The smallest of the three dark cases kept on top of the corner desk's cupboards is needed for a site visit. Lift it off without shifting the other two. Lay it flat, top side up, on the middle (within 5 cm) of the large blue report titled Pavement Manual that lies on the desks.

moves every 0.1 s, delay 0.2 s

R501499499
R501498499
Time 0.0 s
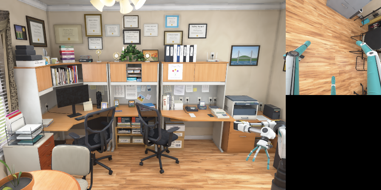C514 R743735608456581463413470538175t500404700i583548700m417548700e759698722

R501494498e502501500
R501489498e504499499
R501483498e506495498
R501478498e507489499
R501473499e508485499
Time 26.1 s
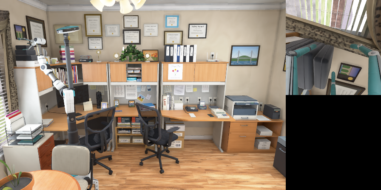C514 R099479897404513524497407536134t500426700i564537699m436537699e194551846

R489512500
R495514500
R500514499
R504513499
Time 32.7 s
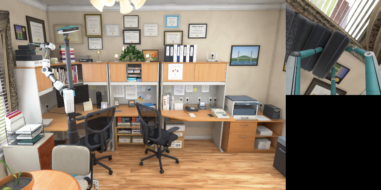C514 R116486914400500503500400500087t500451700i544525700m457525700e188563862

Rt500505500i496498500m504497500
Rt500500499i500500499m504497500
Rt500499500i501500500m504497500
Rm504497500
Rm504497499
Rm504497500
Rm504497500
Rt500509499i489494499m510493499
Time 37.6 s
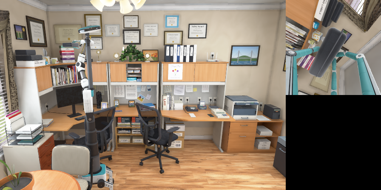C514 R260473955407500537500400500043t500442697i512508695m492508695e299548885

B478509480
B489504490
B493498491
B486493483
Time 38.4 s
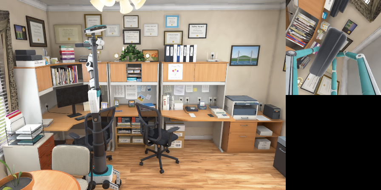C514 R301474969413501550499400500044t500442697i512508695m491508695e335549894

R503496495501500501500 B436478431
R499496493 B435479429
R500495490 B438479431
B443481436
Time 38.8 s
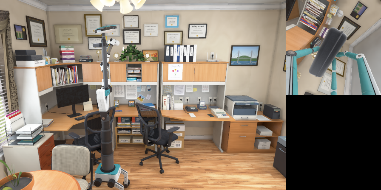C514 R365474988424500565500400501044t500442697i512508695m491508695e380549906

B451483445
B461486456
B473490470
Rt500566485i494473492 B486494484
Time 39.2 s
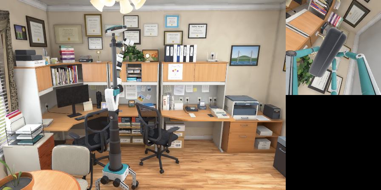C514 R419474991436500576501400500044t500442697i512508695m491508695e418548909

B496494494
B499485495
B498472492
B496459488
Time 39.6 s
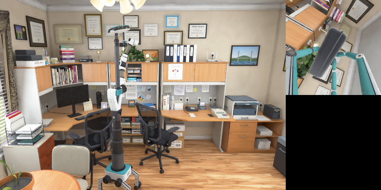C514 R426473990438500578500400500044t500442697i512508695m491508695e426549911

B496451485
B494447483
B494448483
B494455485
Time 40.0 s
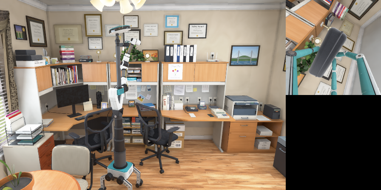C514 R444474999442500581500400500044t500442697i512508695m491508695e441549928

B496465488
B497478492
B499490497
B503493505
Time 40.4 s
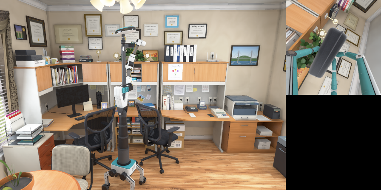C514 R461476999444501583501400501044t500442697i512508695m491508695e451549941

B510485516
B518471529
B524459539
B529450547
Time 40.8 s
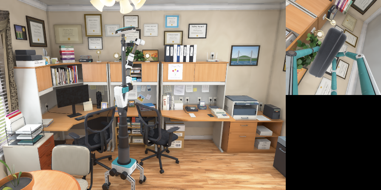C514 R448471999441499581500400499044t500442697i512508695m491508695e445548947

B532446551
B533447552
B531452550
R496493487502500500500 B528460544
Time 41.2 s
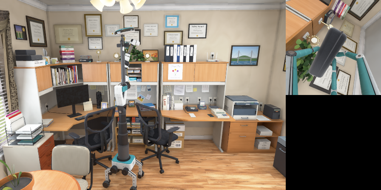C514 R420475999430500572500400501044t500442697i512508695m491508695e428549974

B522469535
B515479524
B507490511
hold
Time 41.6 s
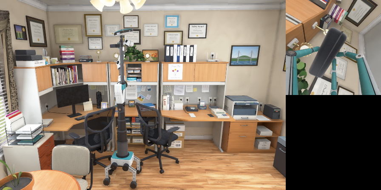C514 R392475999423501564500400500044t500442697i512508695m491508695e408548987

hold
R504498497
hold
hold
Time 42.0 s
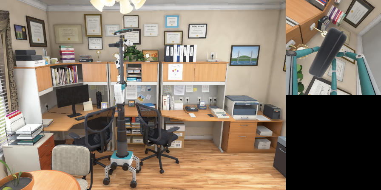C514 R393473999423500564500400499044t500442697i512508695m491508695e408548987

hold
hold
hold
hold
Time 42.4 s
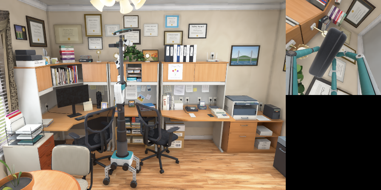C514 R393474999423500564500400500044t500442697i512508695m491508695e409549989

hold
hold
hold
hold
